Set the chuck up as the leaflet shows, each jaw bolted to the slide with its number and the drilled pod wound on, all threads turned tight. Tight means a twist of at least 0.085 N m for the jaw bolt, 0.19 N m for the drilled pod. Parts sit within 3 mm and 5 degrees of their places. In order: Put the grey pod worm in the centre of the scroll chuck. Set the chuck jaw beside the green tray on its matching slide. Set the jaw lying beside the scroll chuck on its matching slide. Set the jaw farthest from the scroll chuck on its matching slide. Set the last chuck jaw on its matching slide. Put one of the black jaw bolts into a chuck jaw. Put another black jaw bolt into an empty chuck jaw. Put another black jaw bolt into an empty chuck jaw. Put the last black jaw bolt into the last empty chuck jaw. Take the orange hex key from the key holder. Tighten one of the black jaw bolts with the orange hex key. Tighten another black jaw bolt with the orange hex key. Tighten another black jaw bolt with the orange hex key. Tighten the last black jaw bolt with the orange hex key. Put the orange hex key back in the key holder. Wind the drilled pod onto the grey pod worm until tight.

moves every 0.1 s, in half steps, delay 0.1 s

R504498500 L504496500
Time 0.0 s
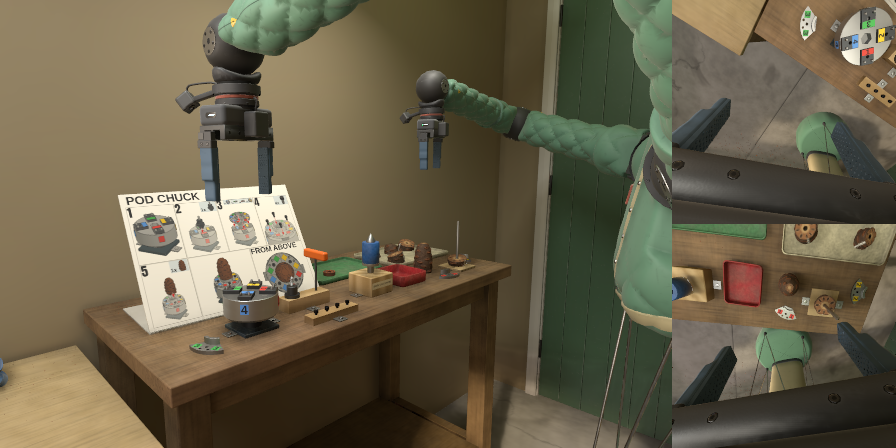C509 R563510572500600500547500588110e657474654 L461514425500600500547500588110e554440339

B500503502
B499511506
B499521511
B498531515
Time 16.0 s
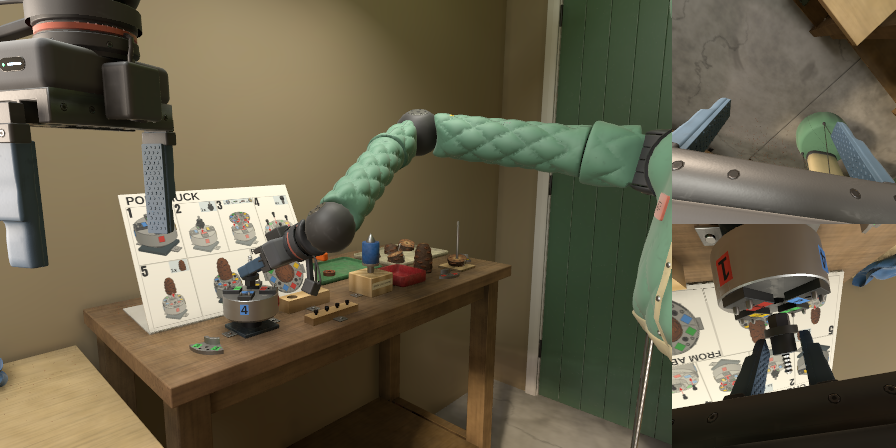C509 R453556473429546553441502419034e550486547 L455514334500600500530500596110e563440267

R504508502500548502500e455500412
R506506504500544502500e461486414
R506500502500534500500e470486428
R506500502500522500500e479492447
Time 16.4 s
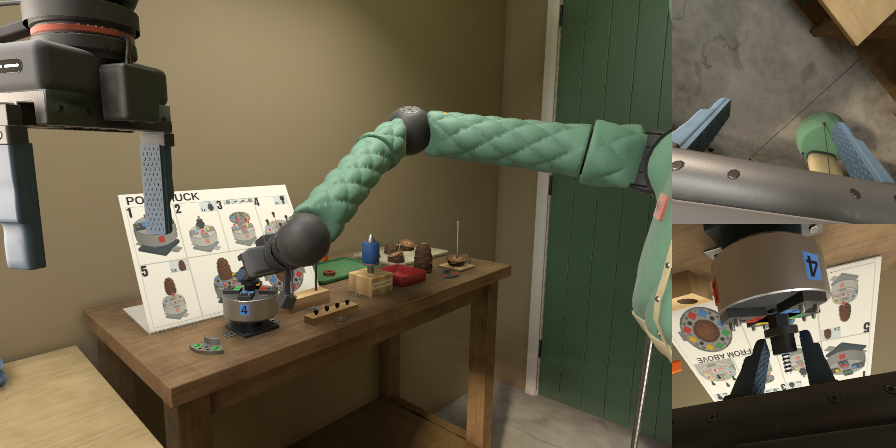C509 R453558473446546571421501439034e545484536 L455515334500600500530500595110e563440267

R504498502500512500500
R502496502
hold
hold
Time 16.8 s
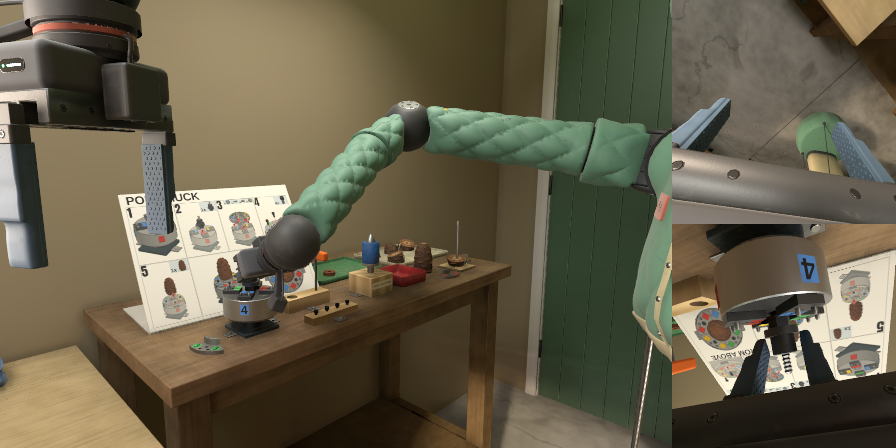C509 R453558473452546575416502445034e543482530 L455514335500600500530500595110e563440268

hold
R502498502
R500498504
R500500504
R502502502
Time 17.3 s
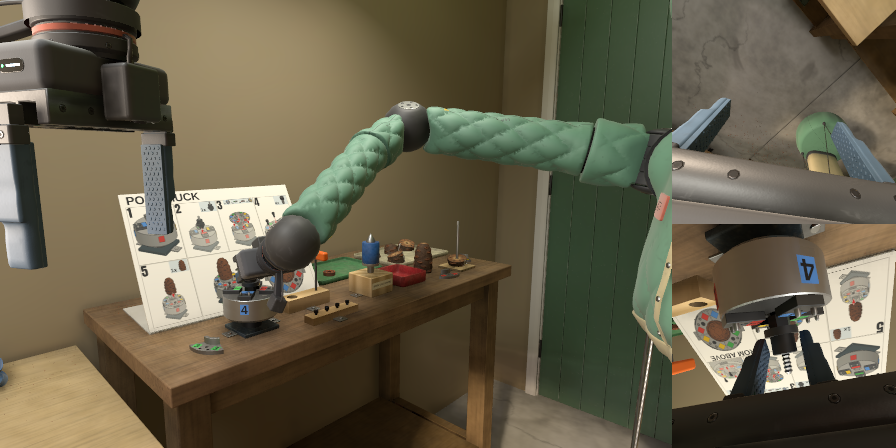C509 R453558473452546575417502445034e543482530 L455515334500600500530500595110e563440267

R504504502
R504504502
hold
hold
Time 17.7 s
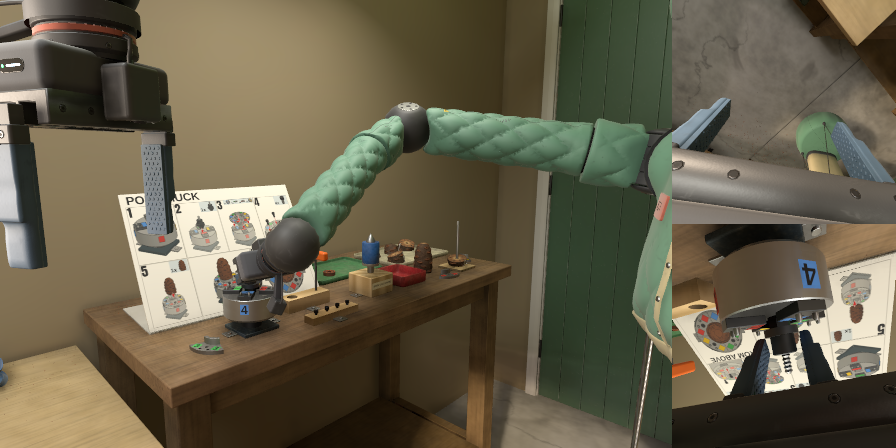C509 R453559473452546575417502445034e543483530 L455514334500600500530500595110e563440267

hold
hold
hold
hold
R502502502
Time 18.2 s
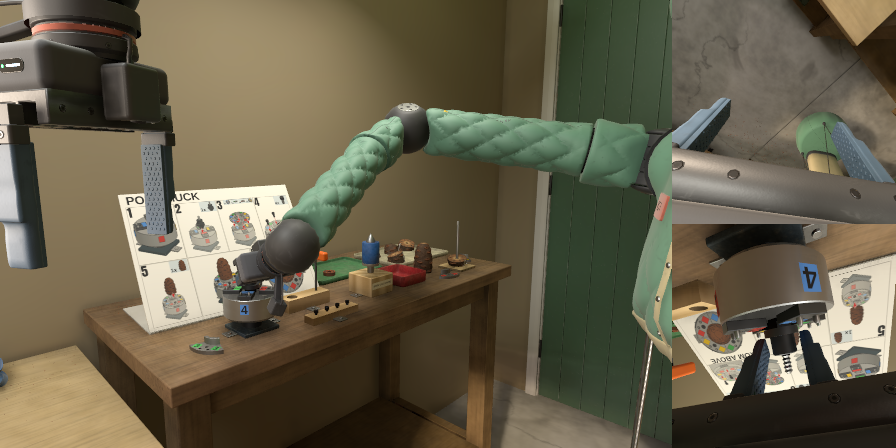C509 R453560473452546575417502445034e543483530 L455515334500600500530500595110e563440268

R502506502
R502508500
R502506502e491512482
R502506502
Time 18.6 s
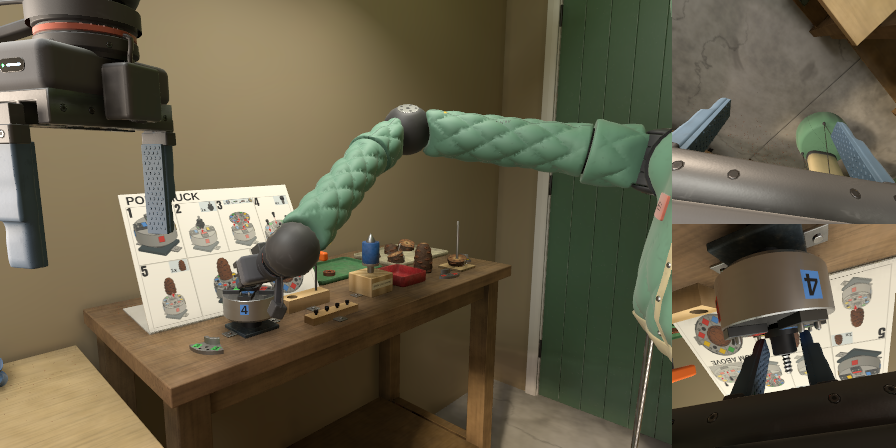C509 R453561473452546575417502445034e542484530 L455514334500600500530500595110e563440268

R502502502
hold
hold
R502498502500500500511
hold
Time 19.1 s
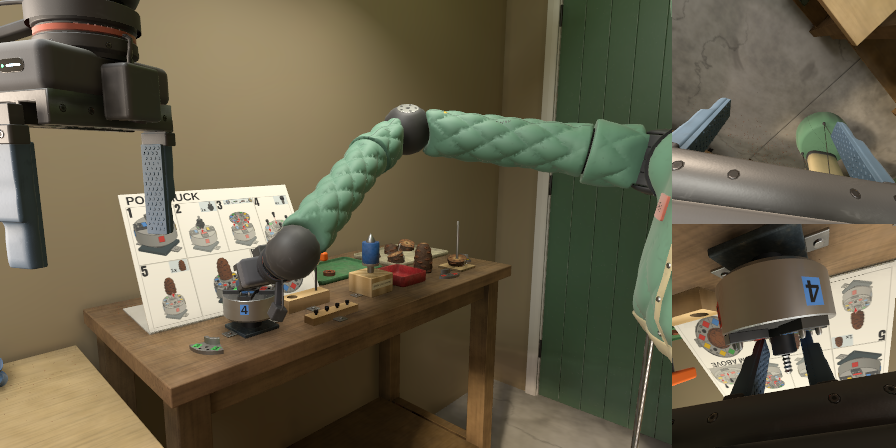C509 R453562473452546575417502445034e542484529 L455514334500600500530500595110e563440268

hold
hold
R510484491
R521456473
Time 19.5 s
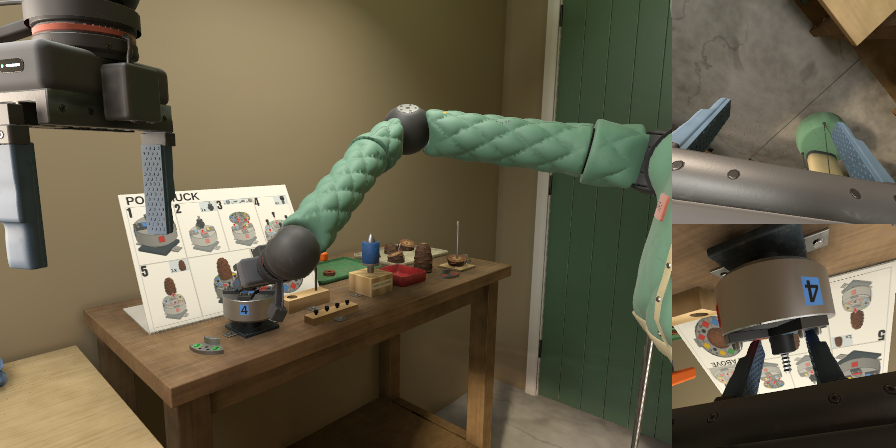C509 R453562473452546575417502445045e542484529 L455515334500600500530500595110e563440268

R539434476494488496500
R558426507487466489500
R567434546481448483500e581428630
R564452571481440479500e602434647
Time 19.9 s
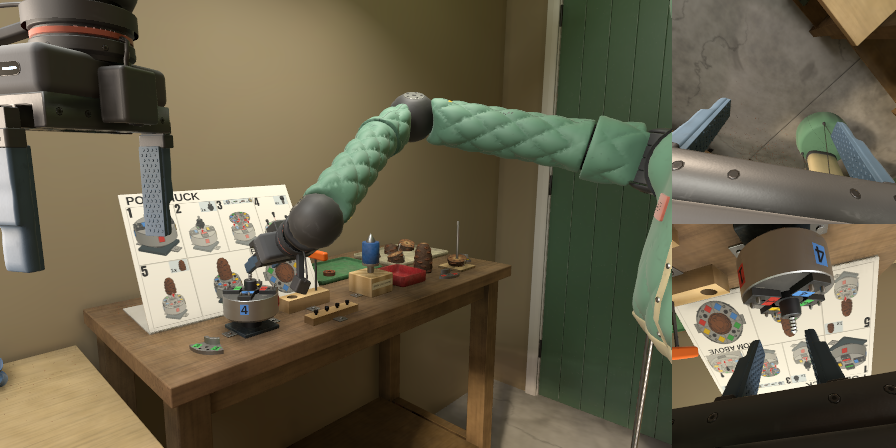C509 R461550471444552564426503433045e547476536 L455515334500600500530500595110e563440268

R558472577481440477500e610462644
R552484575484436473500e618490644
R548488575488432471500e626502637
R548490579490430468500e627506621
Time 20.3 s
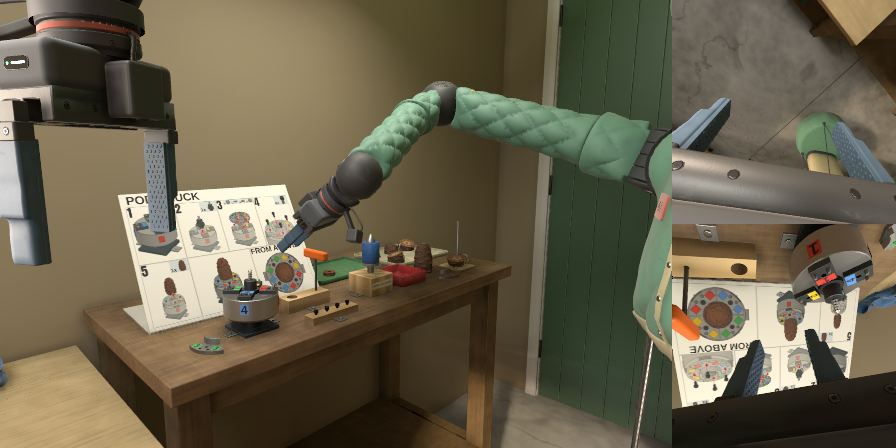C509 R473545486433569529462503407045e570465567 L455514335500600500530500595110e563440268

R544492576492436468500e611504594
R540494570496442470500e588504567
R538496568500442472500e573508552
R534498566503444474500e558516543
